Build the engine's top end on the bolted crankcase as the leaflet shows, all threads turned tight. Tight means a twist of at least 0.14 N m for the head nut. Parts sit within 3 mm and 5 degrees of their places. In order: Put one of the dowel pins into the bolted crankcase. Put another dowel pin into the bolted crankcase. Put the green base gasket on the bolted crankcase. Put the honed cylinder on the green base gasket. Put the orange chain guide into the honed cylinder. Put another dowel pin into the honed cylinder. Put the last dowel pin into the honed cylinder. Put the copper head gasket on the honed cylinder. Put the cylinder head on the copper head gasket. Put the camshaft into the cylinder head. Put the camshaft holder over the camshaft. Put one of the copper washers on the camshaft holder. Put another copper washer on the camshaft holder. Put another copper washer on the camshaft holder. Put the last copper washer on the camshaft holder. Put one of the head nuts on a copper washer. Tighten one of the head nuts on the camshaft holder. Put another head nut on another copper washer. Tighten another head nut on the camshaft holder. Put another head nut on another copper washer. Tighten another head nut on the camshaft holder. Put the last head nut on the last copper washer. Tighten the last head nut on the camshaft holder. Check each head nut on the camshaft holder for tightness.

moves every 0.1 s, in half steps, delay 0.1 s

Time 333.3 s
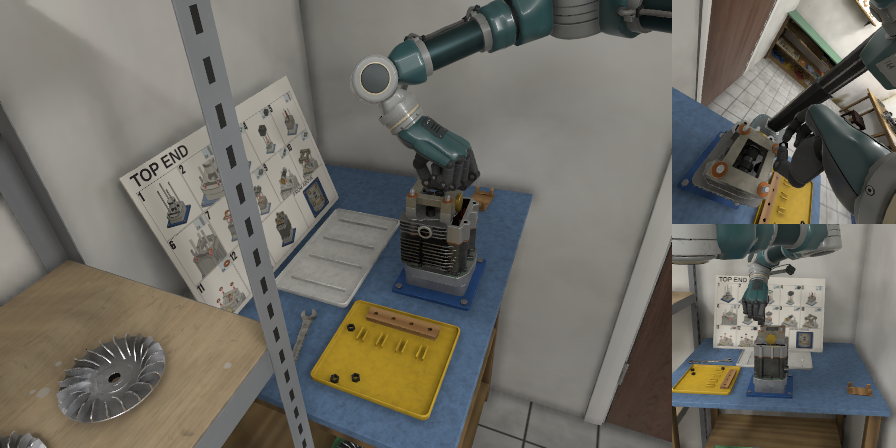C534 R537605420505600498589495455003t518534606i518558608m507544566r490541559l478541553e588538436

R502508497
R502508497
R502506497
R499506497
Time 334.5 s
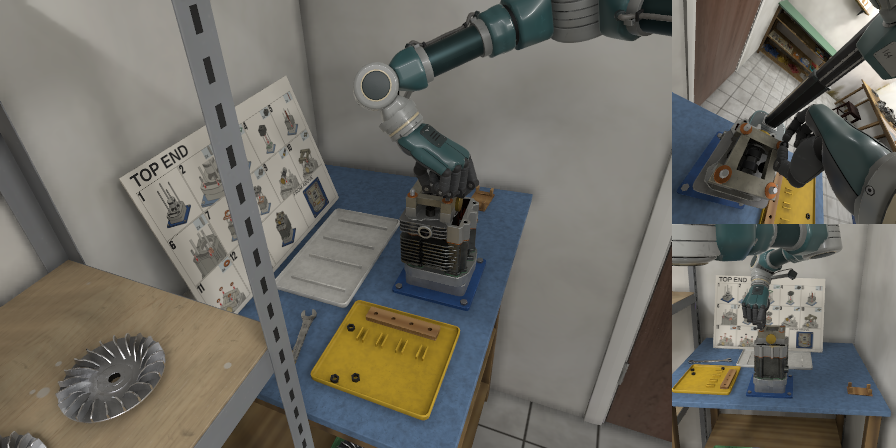C534 R537608420505600497585495448002t518534606i519557607m507544566r490541559l478541553e589539437

R502500497502594501500e564504523
R502500497502604501500
R501502496501610503500
R499502497501610503500e605498519
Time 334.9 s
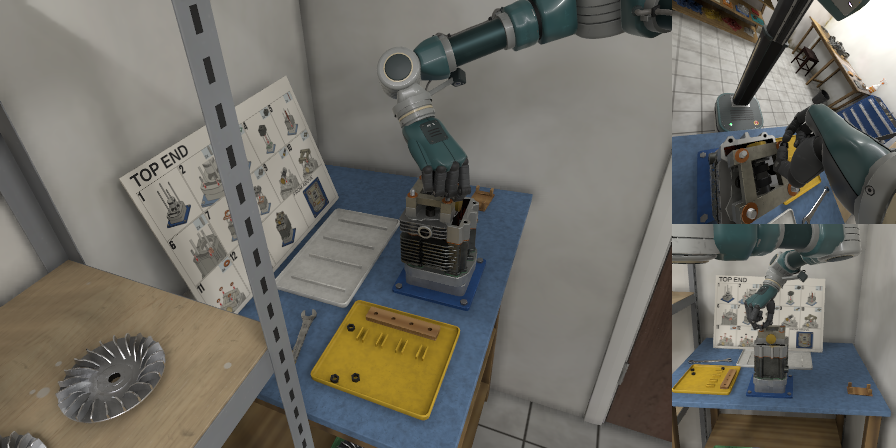C534 R537608420502600496532495406002t518534606i519557607m507544566r490541559l478541553e602540441

R501502498500610500500
R499502497500608500500
R499502497501602503500e595492501
R501502498503594502500
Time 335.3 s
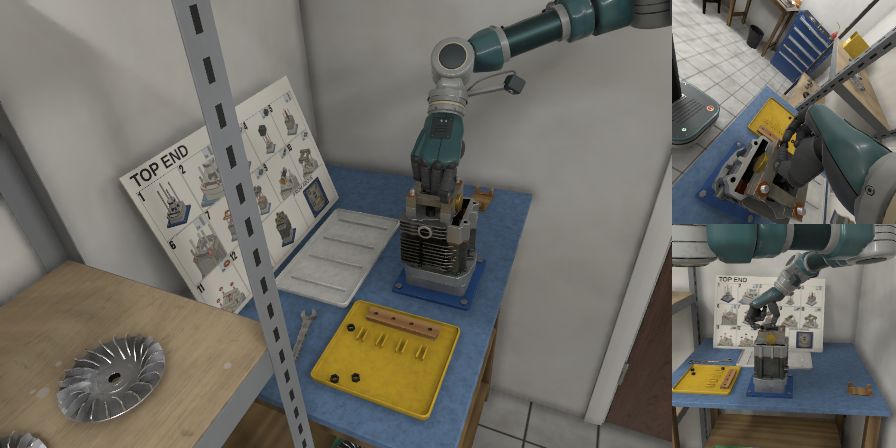C534 R537608420499600495454495411002t518534606i519557607m507544566r490541559l478541553e624540444

R501502498502582501500
R499502497502570501500
R499502497502562501500
R499502497502560501500
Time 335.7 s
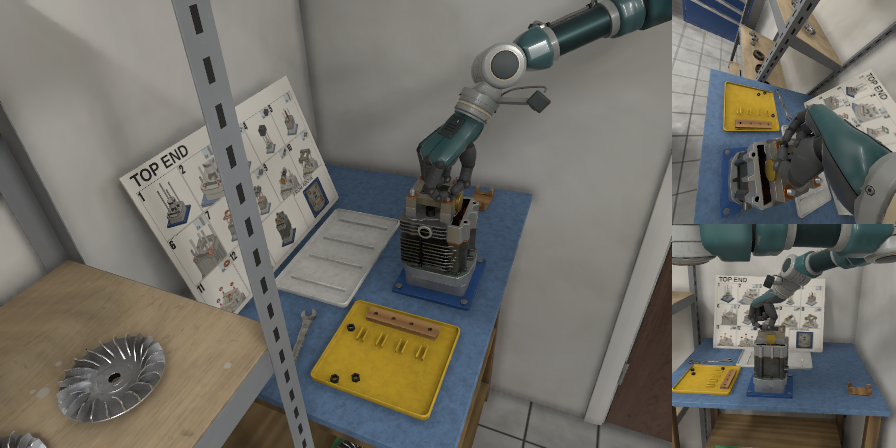C534 R537608420496600497411495454002t518534606i519557606m507544566r490541559l478541553e637538443

R499502497502560501500
R499502497503560499500
R499502497503560499500
R499502497503564499500
